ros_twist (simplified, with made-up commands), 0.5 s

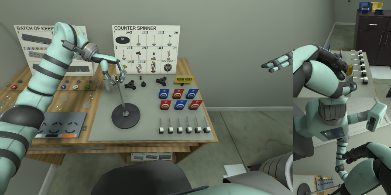R 313 -411 351, 14 59 -80, -56 71 43, 81, tips 13 -10 103, 18 89 104, 3 90 105. L 423 31 258, -69 -18 -70, -25 97 0, 13, tips 15 -25 105, 21 -50 105, 4 -52 104. Base. Head -10 48. Camera 110 -16 552, 60 -12 -79, -18 -98 1

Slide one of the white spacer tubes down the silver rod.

right_twist: {linear: {x: 0.000, y: 0.000, z: 0.000}, angular: {x: 0.00, y: 0.00, z: 0.00}}
right_gripper: {position: 0.081}
right_thumb: {thumb_x: 0.000, thumb_y: 0.000, thumb_z: 0.000}
right_index: {index_x: 0.000, index_y: 0.000, index_z: 0.000}
right_middle: {middle_x: 0.000, middle_y: 0.000, middle_z: 0.000}
left_twist: {linear: {x: 0.001, y: 0.000, z: 0.000}, angular: {x: 0.00, y: 0.00, z: -0.02}}
left_gripper: {position: 0.033}
left_thumb: {thumb_x: -0.004, thumb_y: 0.007, thumb_z: 0.000}
left_index: {index_x: -0.002, index_y: -0.009, index_z: 0.002}
left_middle: {middle_x: 0.002, middle_y: -0.008, middle_z: 0.002}
cmd_vel: {linear: {x: 0.000, y: 0.000}, angular: {z: 0.000}}
head: {pan: 0.00, tilt: 0.00}
